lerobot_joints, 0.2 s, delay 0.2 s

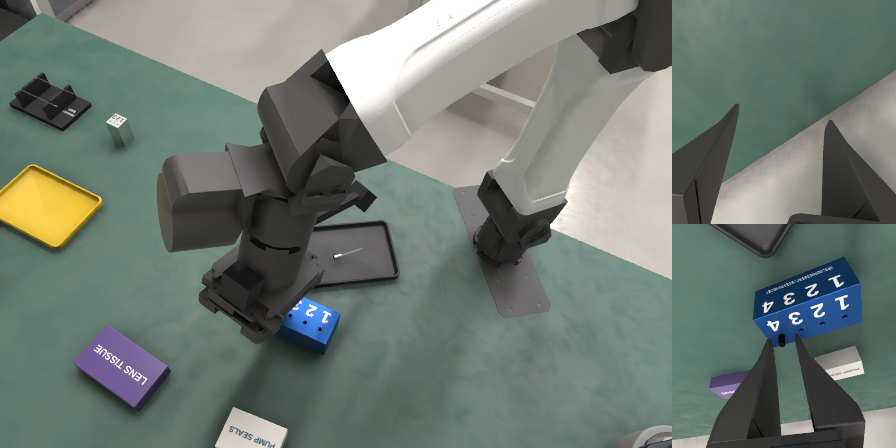R joints 10 3 116 46 80 -33, 361 -241 906, 23 21 -95, -70 71 -1, 20. L joints 11 26 73 83 87 12, 387 218 967, -5 -4 -100, -1 100 -4, 75. Camera 382 -18 1409, -17 -52 -84, -98 19 8
{"right_j1.pos": 10.1, "right_j2.pos": 3.0, "right_j3.pos": 115.9, "right_j4.pos": 45.8, "right_j5.pos": 80.2, "right_j6.pos": -33.1, "right_grip.pos": 27, "left_j1.pos": 11.2, "left_j2.pos": 26.5, "left_j3.pos": 73.3, "left_j4.pos": 82.6, "left_j5.pos": 87.4, "left_j6.pos": 11.8, "left_grip.pos": 100}

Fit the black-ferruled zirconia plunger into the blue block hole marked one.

{"right_j1.pos": 10.1, "right_j2.pos": 3.5, "right_j3.pos": 116.1, "right_j4.pos": 45.4, "right_j5.pos": 80.3, "right_j6.pos": -33.1, "right_grip.pos": 27, "left_j1.pos": 11.2, "left_j2.pos": 26.5, "left_j3.pos": 73.3, "left_j4.pos": 82.6, "left_j5.pos": 87.4, "left_j6.pos": 11.8, "left_grip.pos": 100}
